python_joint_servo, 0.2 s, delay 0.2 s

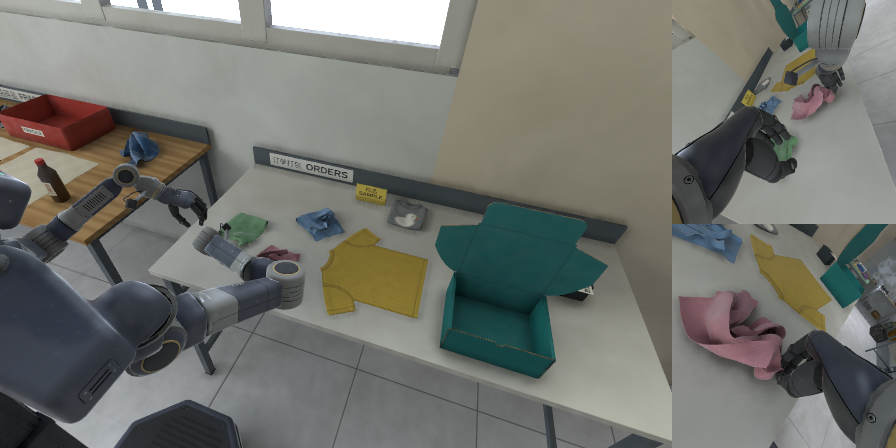R joints 25 73 -100 91 45 -108 133, 486 -164 30, 1 -1 -100, 41 -91 2, 0, tips 15 42 122, 21 55 124, 4 54 125, -12 51 122, -27 53 109. L joints 40 59 -58 87 81 -73 -33, 541 90 161, 8 -19 -98, -41 89 -21, 31, tips 15 -24 124, 21 -70 125, 4 -69 125, -13 -70 122, -28 -72 109. Torso joints 544. Base. Camera -116 -610 923, 71 23 -66, 33 -94 4
right.servo_j([0.431, 1.265, -1.742, 1.585, 0.780, -1.877, 2.316])
right.gripper.move(0.000)
right.move_thumb(0.015, 0.042, 0.122)
right.move_index(0.021, 0.055, 0.124)
right.move_middle(0.004, 0.054, 0.125)
right.move_ring(-0.012, 0.051, 0.122)
right.move_little(-0.027, 0.053, 0.109)
left.servo_j([0.692, 1.035, -1.017, 1.517, 1.412, -1.283, -0.569])
left.gripper.move(0.031)
left.move_thumb(0.015, -0.024, 0.124)
left.move_index(0.021, -0.070, 0.125)
left.move_middle(0.004, -0.069, 0.125)
left.move_ring(-0.013, -0.070, 0.122)
left.move_little(-0.028, -0.072, 0.109)
torso.move(0.544)
base.move(0.000, 0.000, 0.000)

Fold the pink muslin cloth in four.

right.servo_j([0.424, 1.422, -1.808, 1.661, 0.894, -1.831, 2.310])
right.move_thumb(0.015, 0.045, 0.122)
right.move_index(0.021, 0.052, 0.123)
left.move_middle(0.004, -0.070, 0.126)
